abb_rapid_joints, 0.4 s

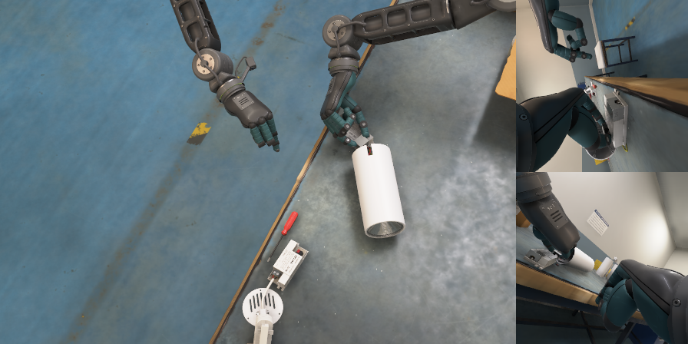R joints 28 15 -63 65 -29 15 59, 535 96 22, 33 55 -76, 39 66 65, 0, tips 21 44 80, 18 47 124, 6 43 75, -10 40 66. L joints 33 43 -90 104 -31 -87 41, 453 255 35, 40 80 -46, -89 45 2, 10, tips 15 -29 125, 15 -63 126, 7 -44 67, -10 -42 59. Torso joints 409. Base. Camera 1242 498 1352, -42 -27 -87, -42 90 -8
T_ROB_R: MoveAbsJ [28.4,14.9,-62.6,65.2,-29.0,14.9,59.1], vmax, fine, tool0;
T_ROB_R: g_MoveTo 0.0;
T_ROB_R: Set_thumb [20.8,43.7,80.4];
T_ROB_R: Set_index [17.7,47.4,124.4];
T_ROB_R: Set_middle [6.3,43.2,74.5];
T_ROB_R: Set_ring [-9.9,39.9,66.5];
T_ROB_L: MoveAbsJ [32.6,42.8,-89.8,103.9,-31.2,-86.8,40.9], vmax, fine, tool0;
T_ROB_L: g_MoveTo 10.2;
T_ROB_L: Set_thumb [14.7,-28.6,124.7];
T_ROB_L: Set_index [15.4,-63.4,126.0];
T_ROB_L: Set_middle [6.6,-44.1,66.5];
T_ROB_L: Set_ring [-9.8,-41.8,59.1];
Set_torso [409.2];
Set_base [0.0,0.0,0.0];

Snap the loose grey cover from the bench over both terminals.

T_ROB_R: Set_thumb [20.7,43.7,80.2];
T_ROB_R: Set_index [17.3,48.3,124.4];
T_ROB_R: Set_middle [6.6,43.3,74.9];
T_ROB_R: Set_ring [-10.0,40.1,66.6];
T_ROB_L: MoveAbsJ [32.3,42.7,-89.9,103.8,-31.5,-86.8,41.2], vmax, fine, tool0;
T_ROB_L: g_MoveTo 0.0;
T_ROB_L: Set_thumb [16.7,-35.6,122.7];
T_ROB_L: Set_index [16.2,-56.3,123.5];
T_ROB_L: Set_middle [6.5,-44.1,66.4];
T_ROB_L: Set_ring [-9.8,-41.0,59.8];
Set_base [0.0,-0.1,0.0];
